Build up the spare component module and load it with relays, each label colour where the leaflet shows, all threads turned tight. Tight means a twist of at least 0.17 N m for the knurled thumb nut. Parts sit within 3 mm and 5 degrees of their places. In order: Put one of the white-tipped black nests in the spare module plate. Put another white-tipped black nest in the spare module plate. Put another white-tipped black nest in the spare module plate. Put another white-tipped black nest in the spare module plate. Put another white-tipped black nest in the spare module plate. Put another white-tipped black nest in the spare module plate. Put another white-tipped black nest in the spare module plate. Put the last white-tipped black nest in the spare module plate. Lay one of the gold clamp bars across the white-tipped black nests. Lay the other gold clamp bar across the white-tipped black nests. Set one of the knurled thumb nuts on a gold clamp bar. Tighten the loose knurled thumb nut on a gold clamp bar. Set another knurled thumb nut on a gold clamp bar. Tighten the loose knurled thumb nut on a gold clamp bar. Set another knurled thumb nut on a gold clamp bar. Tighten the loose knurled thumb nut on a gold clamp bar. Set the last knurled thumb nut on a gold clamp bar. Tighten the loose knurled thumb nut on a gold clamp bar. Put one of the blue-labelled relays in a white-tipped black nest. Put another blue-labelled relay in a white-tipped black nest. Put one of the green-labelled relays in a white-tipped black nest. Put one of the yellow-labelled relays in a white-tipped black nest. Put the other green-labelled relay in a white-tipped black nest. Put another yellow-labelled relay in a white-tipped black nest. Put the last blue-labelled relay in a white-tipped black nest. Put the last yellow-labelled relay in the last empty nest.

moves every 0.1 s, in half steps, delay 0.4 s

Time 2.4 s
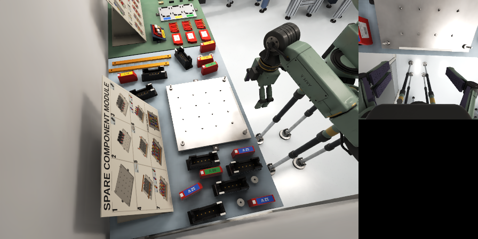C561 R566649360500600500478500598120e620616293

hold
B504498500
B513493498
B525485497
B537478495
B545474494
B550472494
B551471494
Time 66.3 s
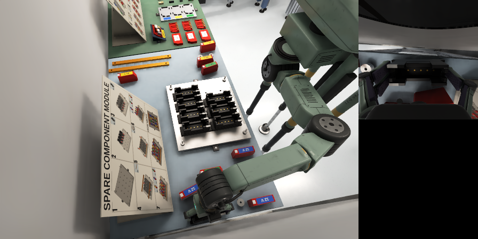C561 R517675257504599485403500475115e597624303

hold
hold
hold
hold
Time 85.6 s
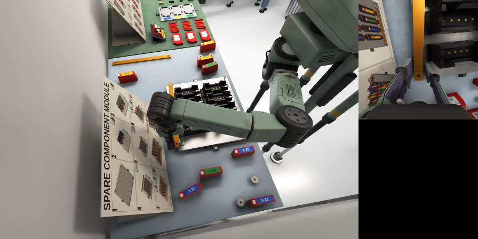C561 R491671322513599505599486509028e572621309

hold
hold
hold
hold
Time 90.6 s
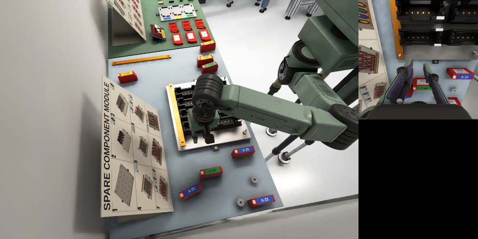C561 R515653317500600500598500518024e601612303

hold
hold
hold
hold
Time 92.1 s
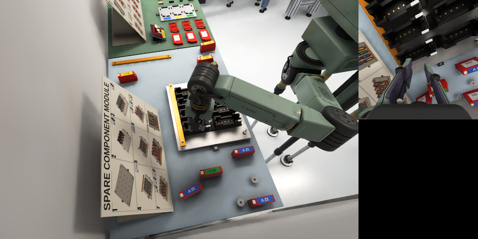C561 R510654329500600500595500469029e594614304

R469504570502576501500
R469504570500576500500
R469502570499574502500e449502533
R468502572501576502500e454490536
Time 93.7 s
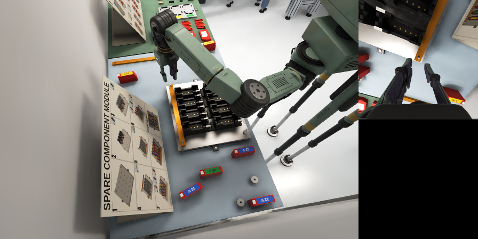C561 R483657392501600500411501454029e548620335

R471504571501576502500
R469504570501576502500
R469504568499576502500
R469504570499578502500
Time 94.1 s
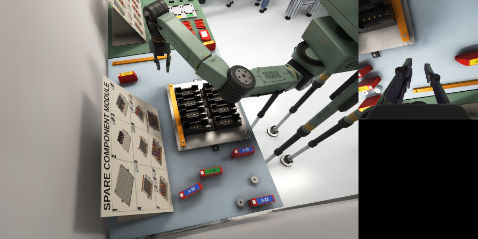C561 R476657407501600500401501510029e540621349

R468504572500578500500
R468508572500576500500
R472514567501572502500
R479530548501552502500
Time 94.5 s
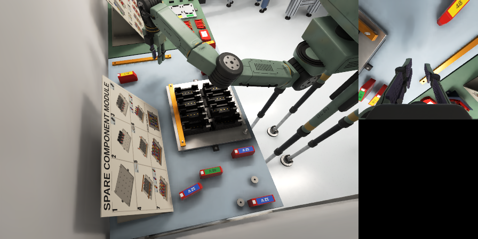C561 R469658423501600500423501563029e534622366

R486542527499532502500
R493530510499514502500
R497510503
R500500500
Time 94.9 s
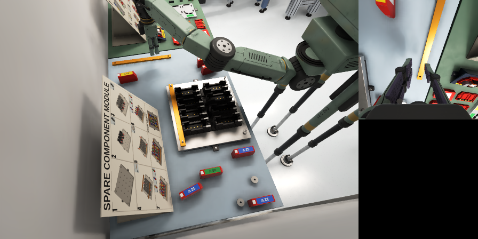C561 R462660438501600500470500595029e531624387

hold
hold
hold
R496520499
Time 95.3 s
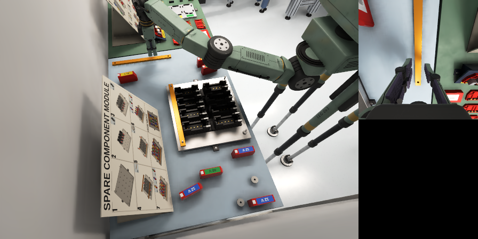C561 R460666442500600500484501599029e531627390

R492540498502500501500
R494548498
R500540500
R500522500
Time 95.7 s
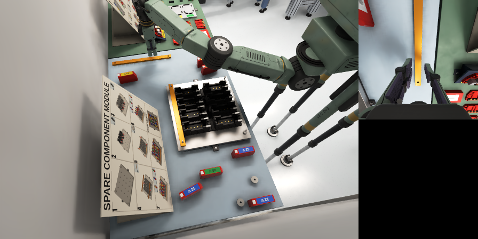C561 R460667442500600500484500599029e531627390

R500508500
hold
R500500500500500500481
hold
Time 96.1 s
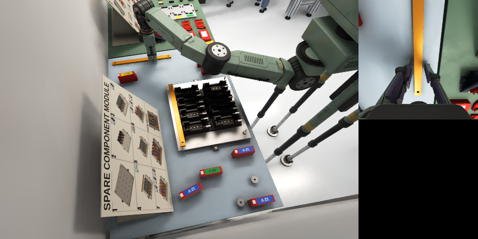C561 R459676442500600500484500599029e530631387

hold
hold
hold
hold
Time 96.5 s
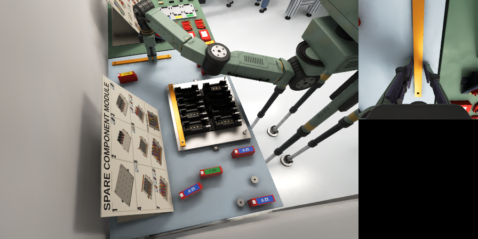C561 R459676442500600500484500599025e530632387

hold
hold
hold
hold
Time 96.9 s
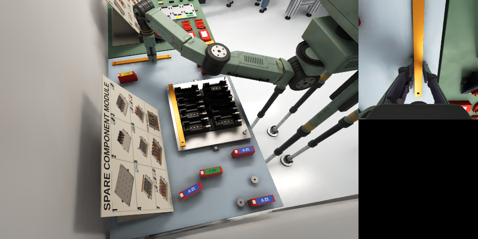C561 R459676442500600500484500599019e530632387

R500466500
R507434496500496500500
R533426481499486502500
R562440460499474502500
R582460443500462500500
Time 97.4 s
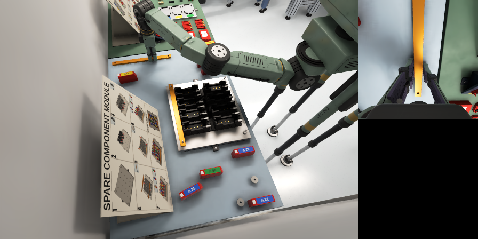C561 R459676442500600500484500599019e530632387

R596474435501456498500e527476373
R603482433501456496500e538468378
R603484433501456496500e547468389
R601484434501456496500
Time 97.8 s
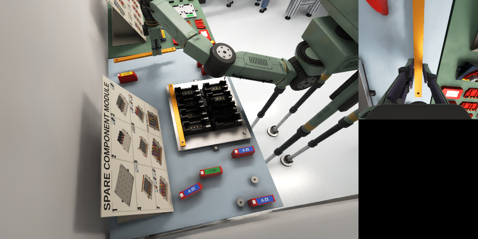C561 R469661436498600500470499595019e531625378

R603484433499454498500
R601484434499454498500
R601484434501456498500
R601484434501456498500e565496421
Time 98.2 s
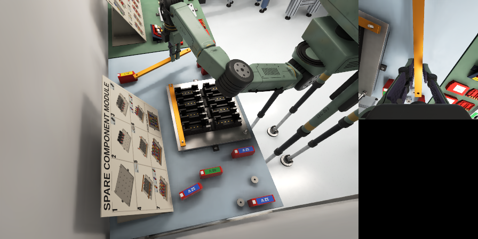C561 R491658421499600500440499580019e539618351

R603484433499454498500
R601486434499456496500
R601484434499456498500
R603484433499456498500
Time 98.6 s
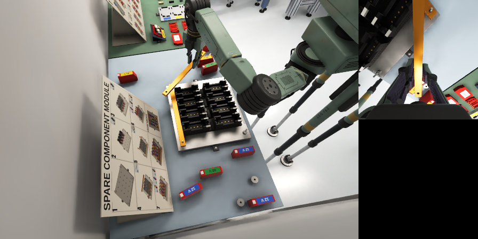C561 R513654407498600500416498555019e554614331

R603486434501454498500
R595494439501458498500
R585506444499462498500
R554524464499476498500e578500475
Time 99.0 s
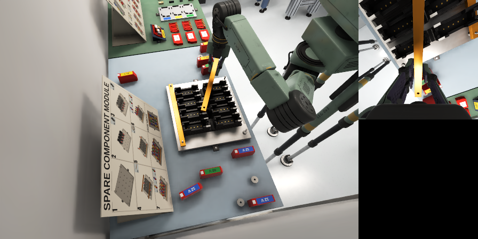C561 R535651393499600500403499523019e572612316

R525540485499490498500e543502488
R508546494499496498500e514508494
R501540498
R500522500
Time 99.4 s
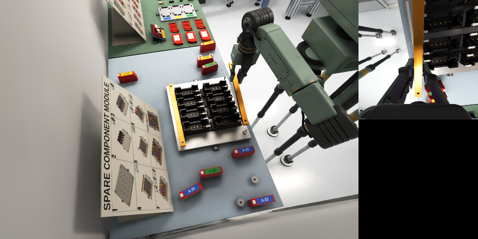C561 R555651380498600500400498494019e595613304

R502506501500500500500
hold
hold
hold
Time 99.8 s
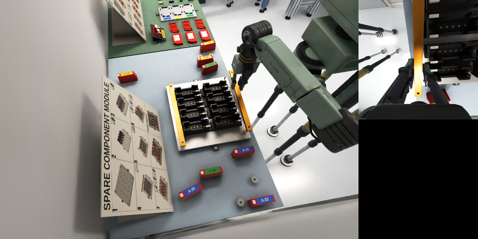C561 R557660379500600500400500491019e601614302

R496502501
R494506500
R496506501
hold
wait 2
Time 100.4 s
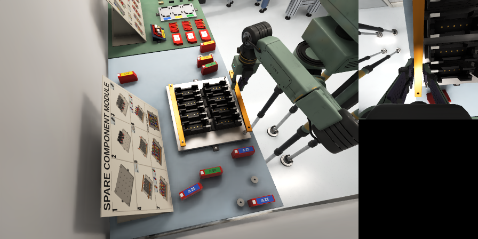C561 R556661379500600500400500491019e601615302

hold
R501506498
R501512498
R500520500
R500524500498500499500
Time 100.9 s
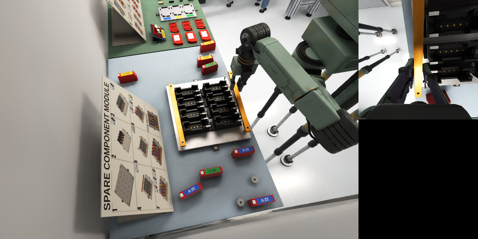C561 R556662379500600500400500491019e600615302

R500524500498500499500
R500520500496500501500
R500512500
hold
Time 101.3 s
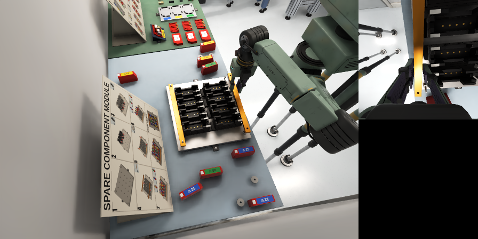C561 R556665379500600499400500491019e600615302

hold
hold
hold
R500500500498500499510
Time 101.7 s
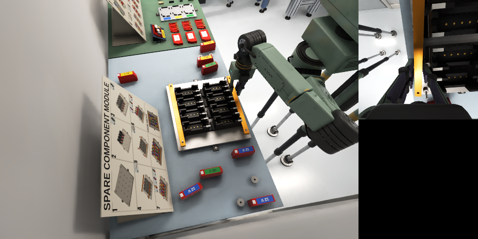C561 R556669379500600497400499491019e599616302

R500500500498500499505
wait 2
R499500518
R497498551
R494496571498502499504e410488536
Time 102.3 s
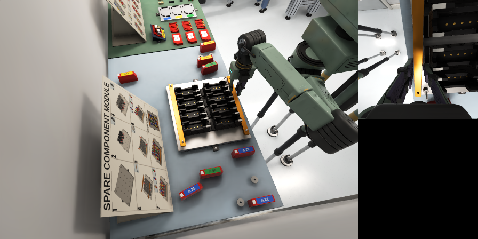C561 R556669379500600497400500491025e599615302

R494504584e390510540
R494504557e423506534
R500498523500500500500e470498516
hold
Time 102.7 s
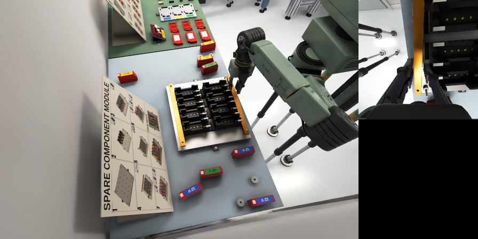C561 R556668382500600495401499489024e595612304

hold
hold
hold
R501502498500500506500
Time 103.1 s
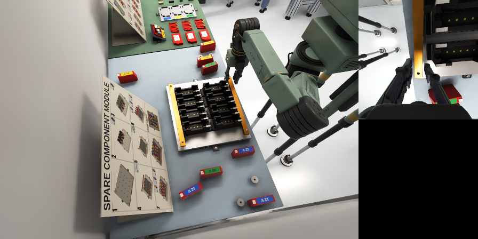C561 R555668395500600495400500491028e578613311

R501502498499500512500
R501500498500500515500
R500500500500500515500
R500502500500500515500
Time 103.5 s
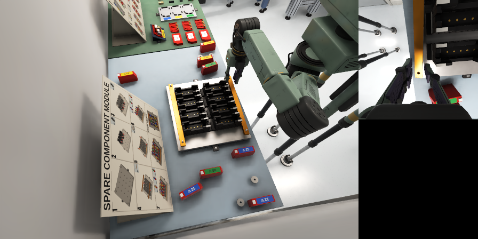C561 R555668395500600495400500491028e578613311

R500500500499500512500
R500500500500500508500
hold
hold
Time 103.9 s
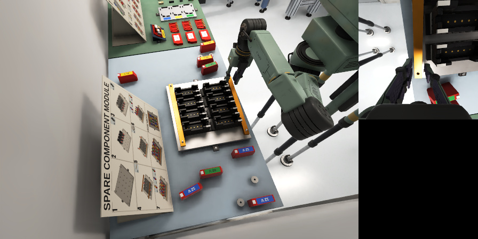C561 R555668395490599495401490491028e581612310

hold
R498502499500500494482
R498504499501500490500
R498508499501500490500
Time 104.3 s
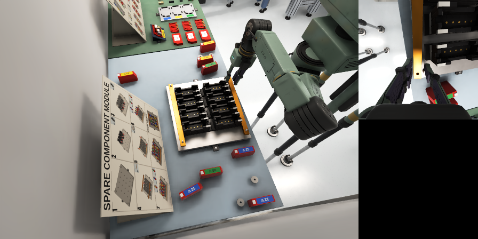C561 R555669395483598494402483491028e582611310

R500510500500500492500
R498508499
hold
hold
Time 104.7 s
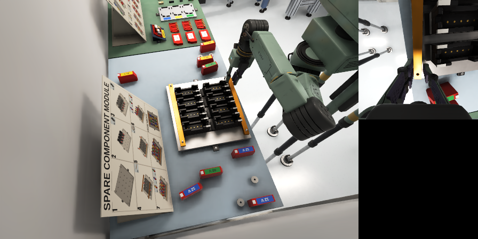C561 R554669395488599495401488491020e582612310

R500504500
hold
hold
R499490498507500496500
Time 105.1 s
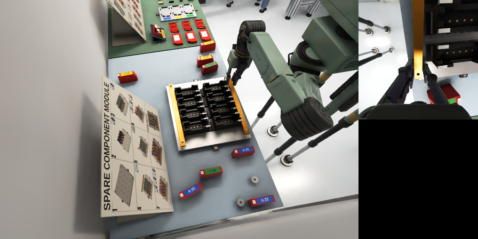C561 R554670395491599495401491491019e580612310

R497476497515500492500
R497468495517502491500
R497470497515500490500
R485480495511496493500
R475490495505490497500
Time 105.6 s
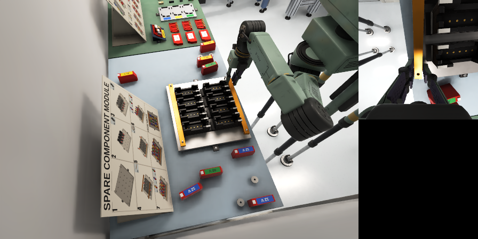C561 R554669395492600497401492490019e581614309

R476500497501490498500
R476506497498490501500
R476514497492490506500
R475524499489492507500
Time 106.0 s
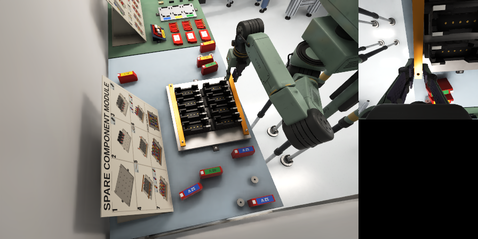C561 R553663394499600508401500488019e584619305

R475528499488492507500
R475528499488492507500
R476520497
R476512497
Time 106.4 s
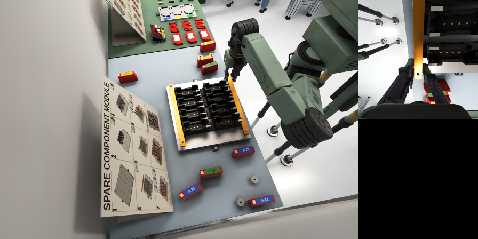C561 R552664394503600508401504486019e582619306

hold
hold
hold
R476500495502492509500
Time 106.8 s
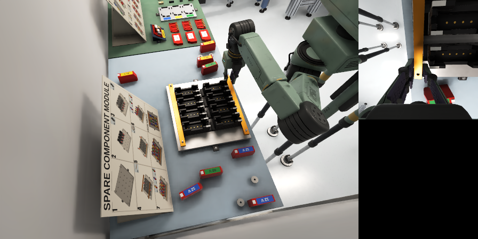C561 R552668394504600501401504486019e579616309

R475488495507492511500
R475476493511492512500
R475468493511492512500
R476478495
R476488495501492511500
hold
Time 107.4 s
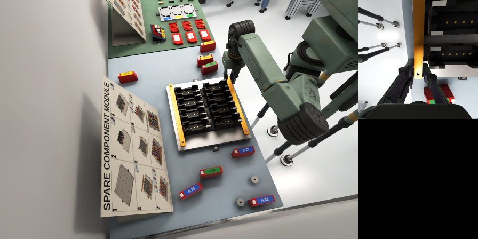C561 R552667394504600504401505486020e580618308

hold
hold
hold
hold
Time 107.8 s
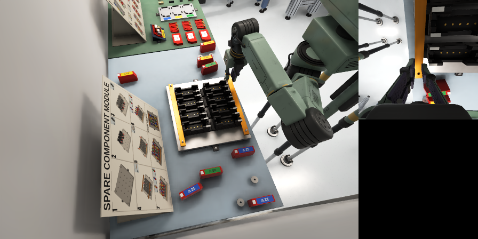C561 R552663394503600509401504485015e583619306

hold
R510502503494502505518
R517504507487506509500
R520506510485506510500
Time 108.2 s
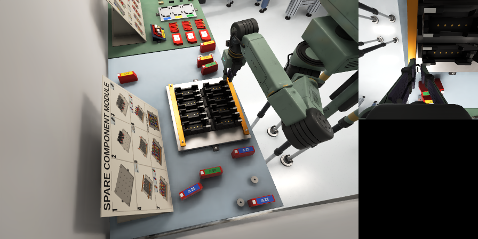C561 R549663393499600509402500483010e584619306

R519510508487506509500
R512516503492504506500
R504522501
R502524501
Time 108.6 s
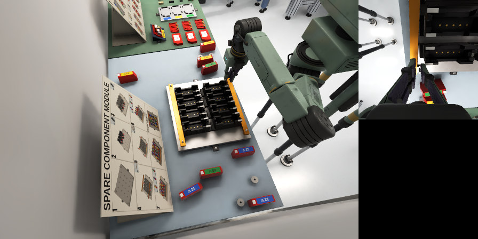C561 R550663394495600505401496485010e583616307

R502522501
R500514500
hold
hold
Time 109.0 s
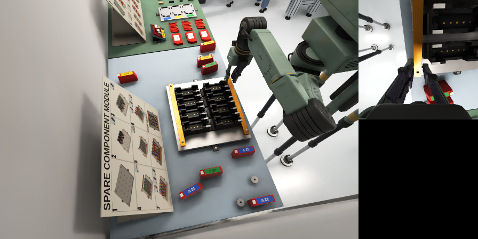C561 R553667395491600498401491488026e582613309

R500500500500500500482
hold
hold
hold
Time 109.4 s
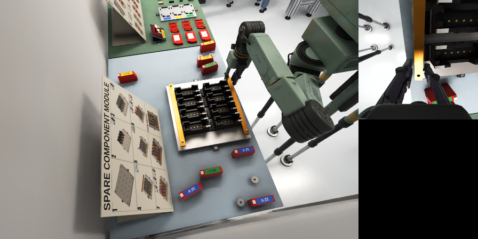C561 R553670395491600498401491488028e582614309

hold
hold
hold
hold
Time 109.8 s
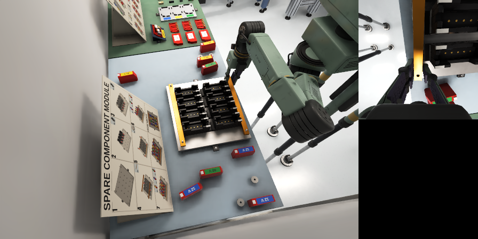C561 R553670395491600498401491488020e582614309

hold
hold
R501486498506500495500
R499474498513500491500
